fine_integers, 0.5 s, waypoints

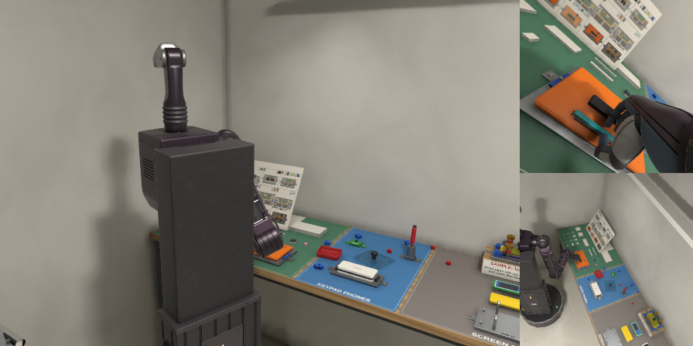R 224 -415 23, 0 0 -100, 24 -97 0, 5, tips 14 26 90, 15 52 92, 6 37 58, -8 33 50, -18 33 46. Base. Camera -965 506 754, 76 -60 -27, -62 -79 1
22443,-41535,2262,31186,3739,15,517,1428,2646,9042,1482,5193,9174,577,3652,5758,-816,3326,4971,-1838,3349,4586,0,0,0

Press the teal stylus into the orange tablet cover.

22168,-41520,2755,31170,3866,-9,33,1429,3294,9046,1607,4459,9197,477,3652,6258,-816,3426,5571,-1738,3249,4986,-9,11,3
